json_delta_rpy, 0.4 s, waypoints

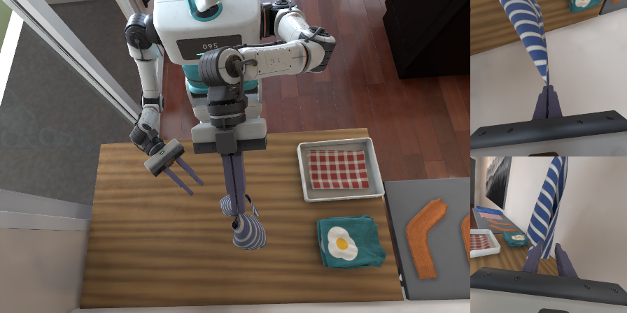R 575 -77 1102, 72 69 -9, 69 -70 17, 33. L 675 75 1392, 82 4 -57, 5 99 14, 2. Base. Camera 735 101 1899, -30 -5 -95, 4 100 -7

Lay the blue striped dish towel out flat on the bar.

{"right": {"position": {"x": -15.1, "y": 40.6, "z": 62.7}, "rotation": {"roll": 4.8, "pitch": 0.5, "yaw": -12.8}, "grip": 0.28}, "left": {"position": {"x": -0.2, "y": 0.3, "z": 0.2}, "grip": 0.03}, "base": {"forward": 0.1, "left": 0.0, "turn_left": 0.0}}
